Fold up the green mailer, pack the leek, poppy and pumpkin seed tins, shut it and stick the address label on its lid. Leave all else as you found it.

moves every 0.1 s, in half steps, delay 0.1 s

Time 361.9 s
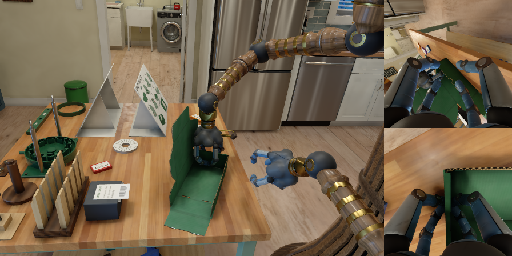C528 R527681509509600497412506453011t500483670i514503670m504514668r489494668e585574584 L573656464467561572565570470062t500541679i541500679m500459679r459500679e629627315

Le563536534
Le559532535
hold
hold
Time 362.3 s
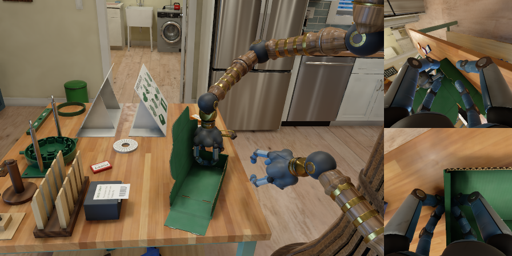C528 R527681509508600497412506453011t500483670i514503670m504514669r489494668e585574584 L573656464467561572565570470062t500541679i541500679m500459679r459500679e640633321

hold
R501498499500500500500
hold
hold
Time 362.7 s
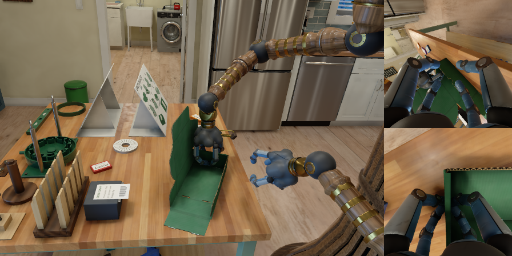C528 R527681509509600497412506453011t500483670i514503670m504514669r489494668e585574584 L573656464467561572565570470062t500541679i541500679m500459679r459500679e640633321

hold
Rt500506497i487497491m497488493r510504493 L481500463499504493500t500499500i498500500m500502500r501500500
Rt500503499i494499496m499495497r505502497 L459502426499506487500t500493500i492500500m500507500r507500500
Rt500499500i500500501m500501500r499500500 L450502412500508486500t500488500i487500500m500513500r512500500e460436427
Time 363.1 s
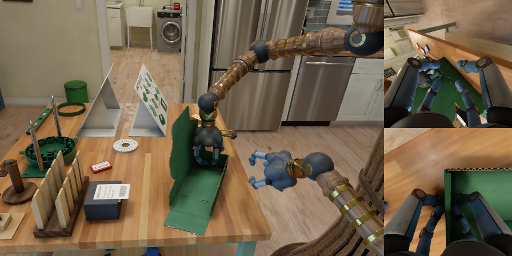C528 R528681509508600497412506453011t500483670i514503670m504514669r489494668e585574584 L570656459471563572567567468061t500540679i540500679m500460679r459500679e639631318

R501500499i501500500 L449502413500510486500t500488500i487500500m500513500r512500500e457432430
R501500499501500501500t500498500i502499500m499502500r498500500 L449500416500510486500t500488500i486500500m500513500r513500500e450426434
R501500501t500498500i502499500m499502500r498500500 L448500417500510486500t500488500i486500499m500514499r513500500e450424440
R503496500501498501500t500496500i503500500m500503500r496500500 L442502423500512486500t500490500i493500499m500507499r512500500e447428451
